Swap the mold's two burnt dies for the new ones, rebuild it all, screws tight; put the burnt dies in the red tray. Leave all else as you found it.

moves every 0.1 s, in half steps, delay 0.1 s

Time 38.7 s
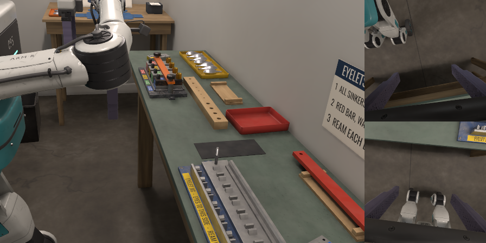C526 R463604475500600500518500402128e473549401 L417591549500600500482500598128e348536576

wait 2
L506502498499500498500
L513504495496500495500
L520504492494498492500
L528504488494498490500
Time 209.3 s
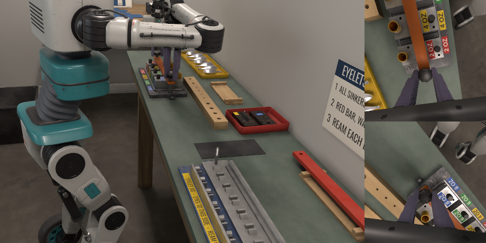C526 R499623588500600500426500567029e526564519 L482623662500600500400500495031e410550685

R501502502500616500500 L500502500500616500500
R501502502500616500500 L500502500500616500500
R501502502499618498500 L500502500500616500500e500500500
R501502502499618498500 L500502500500616500500
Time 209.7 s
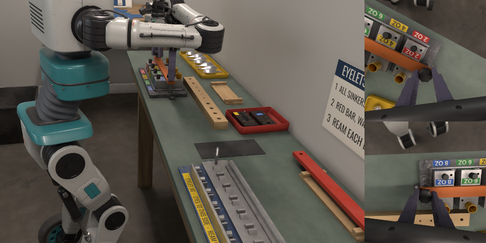C526 R499623588499600500506500600029e526564519 L482623662500600500433500574031e410552685

R501502502500616500500 L500502500500616500500
R501502502500608500500e500492500 L498502501500608500500
R501502502500566500500 L498502501500566500500
R501502502500522500500 L498502501500522500500
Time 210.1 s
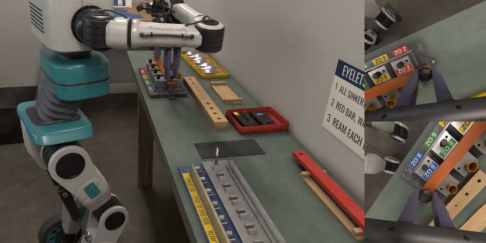C526 R499623588500600500577500564029e526564519 L482623662500600500508500600031e410553685

hold
R501500502500500500500
R500500500
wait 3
R501500502500498500510 L498502501500500500510
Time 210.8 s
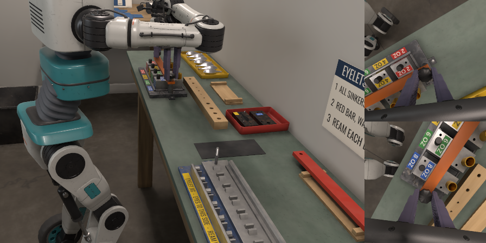C526 R499623588500600500580500560029e526563518 L482623662501600500512500599031e410553685

R501500502500490500509 L498502501500490500507
R501500502500450500500 L498502501498448501500
R501502502500406500500 L498502501498404501500
R498502501500386500500 L498502501501386502500
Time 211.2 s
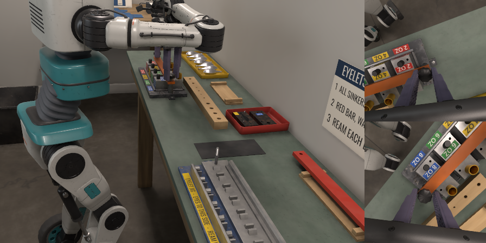C526 R500623588500600500561500580039e526563518 L481623662500600500486500599038e410553685

R498500501500384500500 L500498500500384500500e499488498
R500500500500384500500 L502498499500384500500
R502500499500384500500 L502498499500384500500
R500500500500384500500 L500500500500384500500
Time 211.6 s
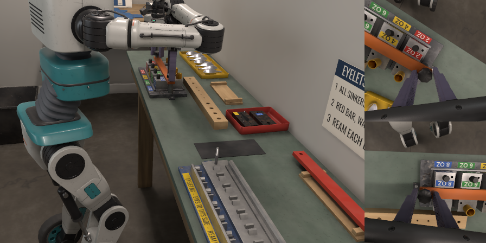C526 R499623589500600499476500597038e526564519 L481623662500600500414500551038e410551685

R500500500500384500500 L500500500500384500500
R500500500502382499500e498494496 L500500500500384500500e497488499
R500500500502382499500 L500500500500384500500
R502500499500384500500 L500500500500384500500
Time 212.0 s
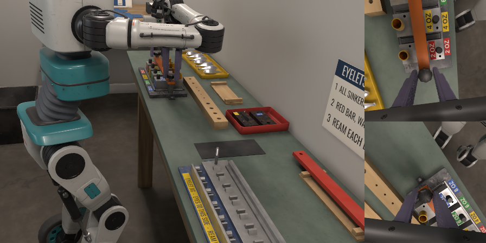C526 R499623589500600500409500542038e526564519 L482623662500600500406500465038e410550684

R500500500498384501500 L501502502500384500500
R500500500500384500500 L501500502502384499500
R500500500500384500500 L500498500502384499500e499488498
R500500500500384500500 L499498498500384500500
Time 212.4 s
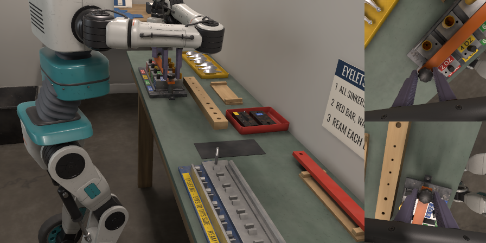C526 R499623589500600500411500455038e526564519 L481623662500600500468500405038e410549684

R500500500500384500500 L500500500500384500500
R500500500500384500500 L500502500500384500500e499490498
R500500500500384500500 L500500500500386500500
R500500500500384500500 L500500500500386500500
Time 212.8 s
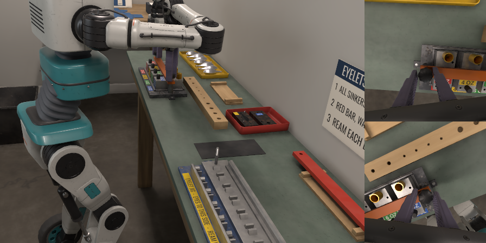C526 R499623589500600500479500402038e526565519 L481623662500600500554500416038e410547684

R500500500500384500500 L500500500500384500500
R500500500500384500500 L500500500500384500500e498484496
R500500500500384500500 L500500500500384500500
R500500500500384500500 L500500500500384500500
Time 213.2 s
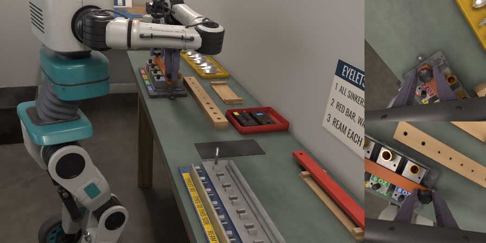C526 R499623589500600501563501422038e526565518 L481623662500600500599500489038e410544683

R500500500499384498500 L500500500501384502500
R500500500499382498500 L500500500501384502500
R500500500500390500500e500496500 L500500500500392500500
R500500500500434500500 L500500500500434500500
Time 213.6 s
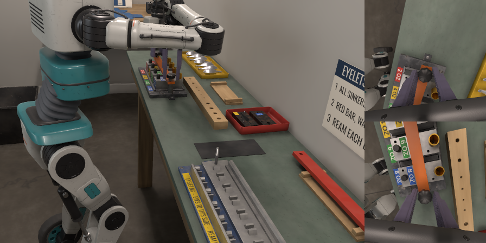C526 R499623589500600500600500500038e526566519 L482623662500600500572500570038e410542683

R500500500500478500500 L500500500500478500500
hold
hold
R500500500500502500462 L500500500500502500462
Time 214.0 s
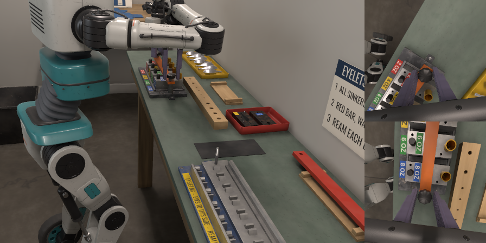C526 R499623589499600500598501520038e526565519 L481623662500600500557500582038e410542682

R500500500500510500500 L500500500500510500500
R500500500500550500500 L500500500500550500500e500498500
R500500500500594500500 L500500500500594500500
R502500499500614500500 L500500500500612500500
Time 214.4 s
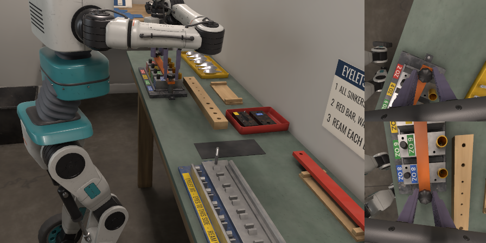C526 R499623589500600500600500492031e526565519 L481623662500600500577500564034e410542682

R500500500500616500500 L500500500500614500500
R500500500500616500500 L500500500500616500500
R500500500500616500500 L500500500500616500500e501508502
R500500500498618501500 L500500500500616500500
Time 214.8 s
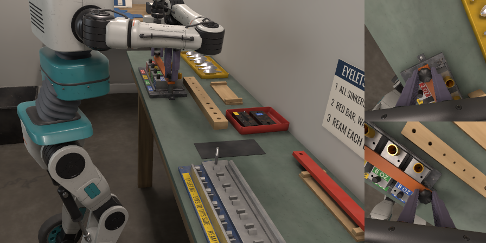C526 R499623589500600501557501418031e526565518 L482623662500600500598500481029e410545683

R500500500500618500500 L500500500500616500500
R501500502500616500500e500494500 L500500500500616500500
R501500502500616500500 L500500500500616500500
R501500502500616500500 L500500500500616500500
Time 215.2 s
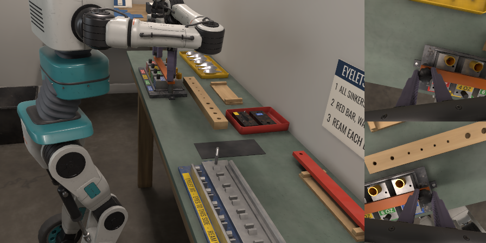C526 R499623588500600500471500404031e526565519 L482623662500600500547500412029e410546684

R501500502500616500500 L498500501498616501500
R499500503500618500500 L498500501498616501500
R501500502500618500500e498494501 L498500501500616500500e496502500
R502500504500616500500 L498500501500616500500
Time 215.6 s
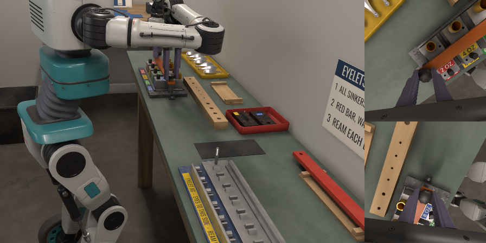C526 R499623588500600500407500463031e526565519 L482623662500600500461500408029e410549684

R502500504500616500500 L498500501500616500500
R502500504500618500500 L498500501500616500500
R501500502500618500500 L498500501500616500500
R501502502499616498500 L498500501500616500500e500500500
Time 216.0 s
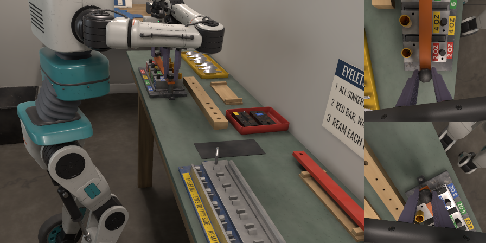C526 R499623588500600499413500549029e526564519 L482623662500600500404500473029e410550685

R501502502499616498500 L499500503500616500500
R501500502500618500500 L501500502500616500500
R501500502500618500500 L501500502500616500500
R501500502499616498500 L501500502500616500500
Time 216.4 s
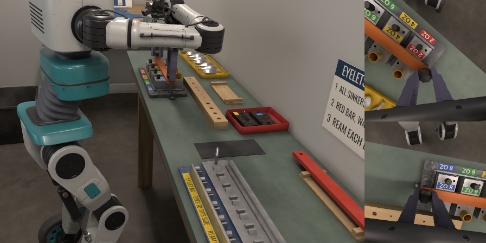C526 R499623588499600500485500599029e526565519 L481623662500600500418500558029e410551685

R501500502499616498500 L501500502500616500500e500500500
R501500502500616500500 L501500502500616500500
R501500502500608500500e500492500 L500500500500608500500
R501500502500568500500 L500500500500566500500
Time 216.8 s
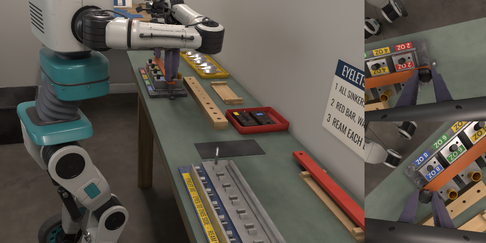C526 R499623588499600500566500575029e526565519 L481623662500600500493500600029e410553685

L500500500500522500500
hold
R501500502500500500500
hold
R501500502500500500510 L500500500500500500510
R501500502500498500509 L500500500500500500509
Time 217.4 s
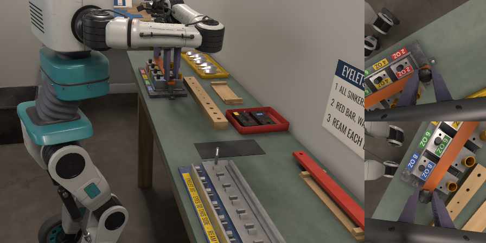C526 R499623588500600500580500560029e526564518 L481623662500600500512500599029e410553685

R501500502500490500500 L500500500500492500500
R501500502500448500500 L500500500500450500500
R500502500500404500500 L500502500500406500500
R500502500500386500500 L500500500500388500500
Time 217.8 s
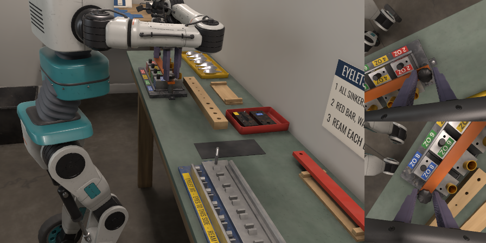C526 R499623589500600500569500573038e526564518 L481623662500600500496500600038e410553685

R500500500500384500500 L500500500500384500500e499488498
R500500500500384500500 L500500500500384500500
R500498500500384500500 L500500500500384500500
R500500500500384500500 L500500500500384500500
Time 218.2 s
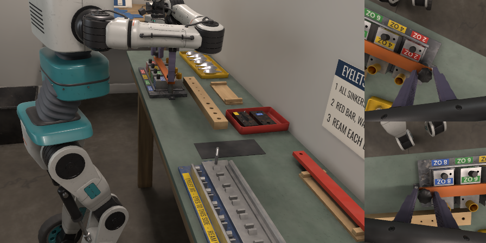C526 R499624589499600500488500599038e526565519 L481624662500600500420500561038e410551685

R500500500500384500500 L500500500500384500500
R500500500502384499500e499494498 L500500500500384500500e499488498
R500500500502384499500 L500500500500384500500
R500500500500384500500 L500498500500384500500
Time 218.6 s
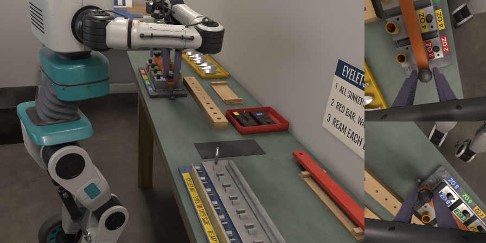C526 R499623589500600500415500553038e526564519 L481624662500600500403500476038e410550684

R500500500500384500500 L500500500500384500500
R500500500500384500500 L500500500500384500500
R502500499500384500500 L500500500500384500500e499488498
R500500500500382500500 L501500502500384500500
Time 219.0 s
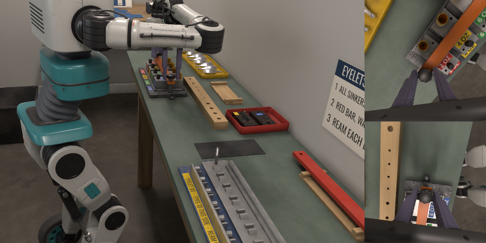C526 R499623589500600500406500467038e526565519 L481624662500600500458500409038e410549684

R500500500500384500500 L500500500500384500500
R500500500500384500500 L500500500500384500500
R500500500500384500500 L500500500502384499500
R500500500500384500500 L500500500502384499500e501488497
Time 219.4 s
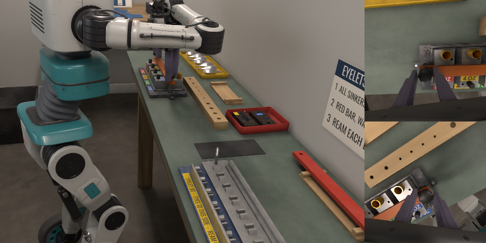C526 R499623589500600500467500405038e526565519 L482624662500600500544500410038e410547684

R500500500500384500500 L500500500500384500500
R500500500500384500500 L500500500500384500500
R500500500500384500500 L500500500500386500500e500486496
R500500500499382498500 L500500500500386500500
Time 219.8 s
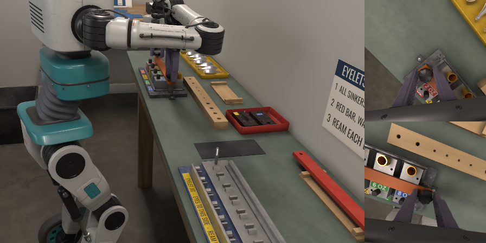C526 R499623589500600501553501415038e526565518 L482624662500600500598500478038e410545683

R500500500499382498500e500494504 L500500500500384500500
R500500500500384500500 L500500500500384500500
R500500500500392500500 L499500498500392500500
R500500500500434500500 L500500500500434500500
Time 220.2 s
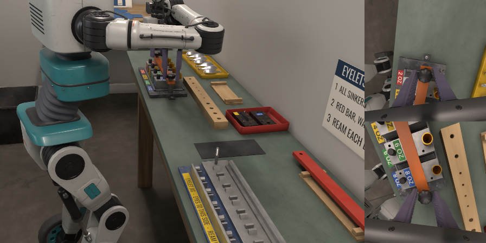C526 R499623589500600500599500489038e526565519 L481624662500600500579500562038e410543683

R500500500500478500500 L500500500500478500500
hold
hold
R500500500500502500462 L500498500500500500462
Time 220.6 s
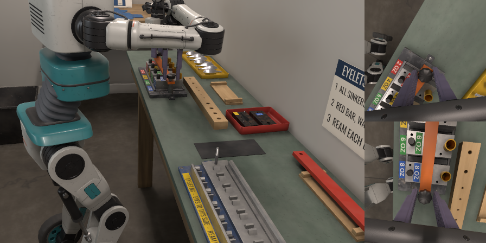C526 R499623589500600500598500519038e526565519 L481624662500600500557500582038e410542682

R500500500500510500500 L500500500500508500500
R500500500500550500500 L500500500500550500500e504500500
R500500500500594500500 L500500500500594500500
R503500501500612500500 L500500500500614500500
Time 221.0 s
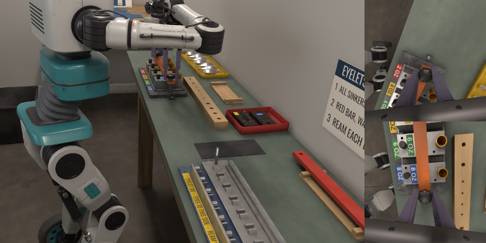C526 R499623589499600500600501492031e526565519 L481623662500600500577500564031e410542682

R501500502500616500500 L500500500500616500500
R500500500500616500500 L500500500500616500500e503508501
R500500500500616500500 L500500500500616500500
R501500502500616500500 L500500500500616500500
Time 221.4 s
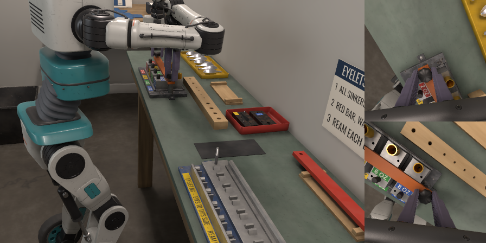C526 R499623588500600500556501417031e526565518 L482624662500600500598500481031e410545683

R501500502500616500500 L500500500500616500500
R501500502500618500500 L500500500500616500500e503508501
R501500502500618500500 L500500500500616500500
R501500502500616500500e500490504 L500502500500616500500
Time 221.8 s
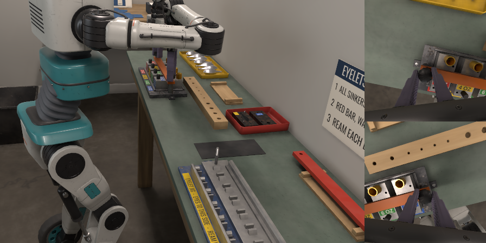C526 R499623588500600500470500404031e526565518 L482624662500600500547500412031e410547684

R501500502500616500500 L498502501500616500500e498502501
R501500502500616500500 L498502501500616500500
R501500502500616500500 L498502501500616500500
R501500502500618500500 L498502501500616500500
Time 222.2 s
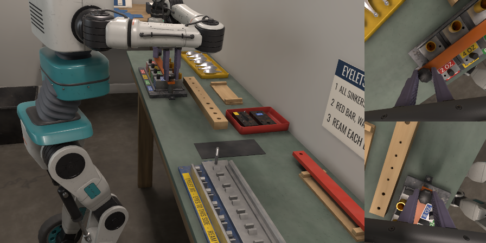C526 R499624588500600500407500463031e526564518 L482624662500600500461500408031e410548684

R502500504500618500500 L498502501500616500500
R502500504500616500500 L498502501500616500500
R502500504500616500500 L498502501500616500500e498500501
R502500504500616500500 L500502500500616500500
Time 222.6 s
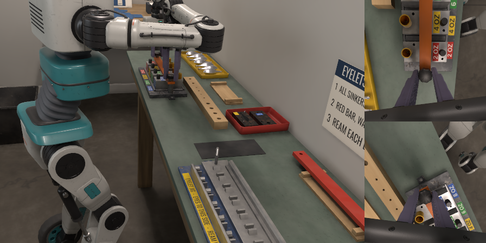C526 R499624588500600499413501549031e526564519 L482624662500600500404500473031e410551685

R502500504502616499500 L500502500500616500500
R503500503502618499500 L501502502500616500500
R503500503500618500500 L501502502500616500500
R503500503500616500500 L501502502500616500500e498502501
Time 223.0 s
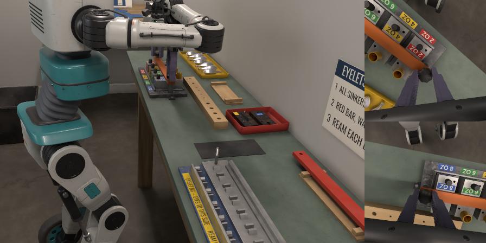C526 R499624588500600499484500599031e526564519 L481624662500600500418500558031e410552685

R503500501500616500500 L500502500500616500500
R503500501499618498500 L500502500500616500500
R503500501499610498500 L500502500500608500500
R503500501500566500500 L500502500500568500500
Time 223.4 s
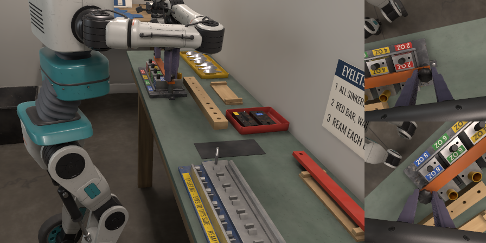C526 R499624588499600500566500575031e526564519 L481624662500600500492500600031e410553685

R503500501500522500500
hold
L500502500500500500500
R503500501500500500510 L500502500500500500510
R503500501500500500507 L500502500500500500507
hold
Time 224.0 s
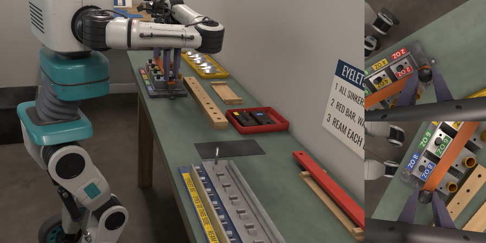C526 R499624589499600500580501560031e526565519 L481624662500600500512500599031e410554685

hold
hold
hold
R500500500500490500500 L500498500500492500500
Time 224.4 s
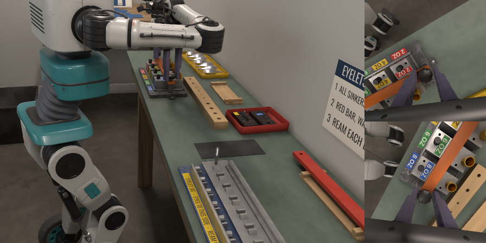C526 R500624589499600500580501560038e526564519 L481624662500600500512500599041e410554685

R500500500500450500500 L501498502500452500500
R500500500500408500500 L501498502500410500500e497488499
R498500501500388500500 L500500500500392500500
R500500500500384500500 L501500497500388500500
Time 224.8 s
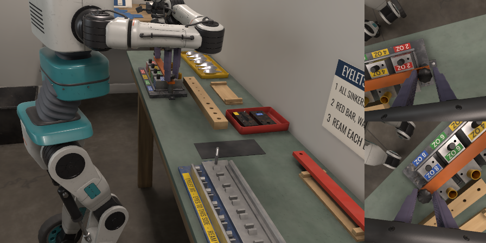C526 R500624589499600500552501585038e526565519 L481624662500600500476500597038e410553685

R500500500500384500500e501492497 L502500499500386500500
R500500500502384499500 L500500500500386500500
R499500498502386499500 L498500501500388500500
R499502498500386500500 L500500500500388500500
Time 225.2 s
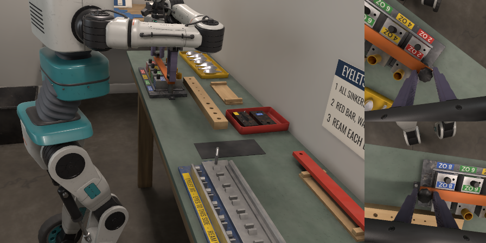C526 R499624589500600500467500594038e526564519 L482624662500600500411500545038e410552685

R500500500500384500500 L500500500500386500500e499486498
R501500502500384500500 L500500500500386500500
R500500500500384500500 L500500500500388500500
R500500500500384500500 L500502500500388500500
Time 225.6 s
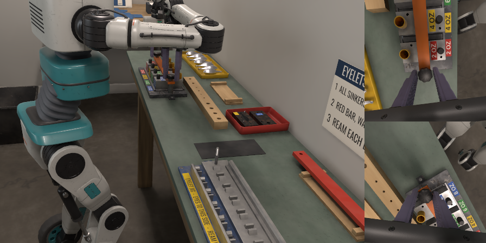C526 R499624589500600500406500534038e526564519 L482624662500600500408500460038e410550684

R500500500500386500500 L500500500500388500500
R500500500500386500500 L500498500500386500500
R500500500500384500500 L500500500502386499500e499488498
R500500500500384500500 L500500500502388499500
